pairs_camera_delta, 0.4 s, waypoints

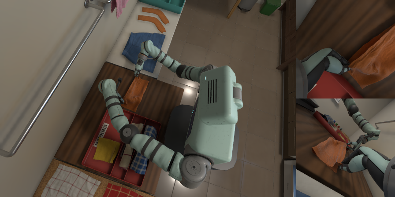R -78 -157 1128, -28 66 70, -37 59 -71, 0, tips 13 34 105, 17 40 105, 5 37 105. L -160 17 1049, 67 48 57, 68 -7 -73, 0, tips 11 -37 104, 19 -39 104, 2 -39 106. Base. Camera 1024, 8 -37 -92

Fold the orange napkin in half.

R: position x=+9 y=-9 z=-28 rotation rx=+2.0 ry=-0.3 rz=+0.8 thumb thumb_x=+1 thumb_y=+21 thumb_z=-9 index index_x=-1 index_y=-14 index_z=-7 middle middle_x=-1 middle_y=-6 middle_z=-3 | L: position x=+9 y=-7 z=-28 rotation rx=+1.6 ry=-4.7 rz=+2.1 grip=+1 thumb thumb_x=+4 thumb_y=-17 thumb_z=-8 index index_x=-3 index_y=+12 index_z=-6 middle middle_x=+3 middle_y=+8 middle_z=-5 | base forward=+0 left=+0 turn_left=+0.0
